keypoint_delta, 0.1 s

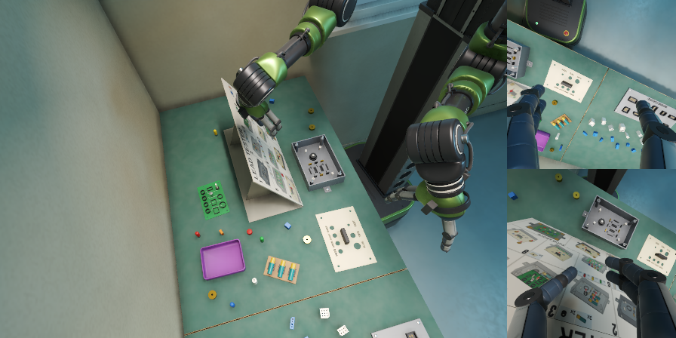R -21 686 570, 30 95 6, 69 -17 -70, 40, tips 0 -29 146, 12 28 147, -12 28 147. L 317 658 245, 0 100 0, 56 0 -83, 126, tips 0 75 145, 12 -74 147, -12 -74 147. Base. Camera 926, -8 85 52, 100 9 0

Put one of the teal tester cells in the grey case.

R450456491517499483533479536t500500500i500500500m500500500 L500500500
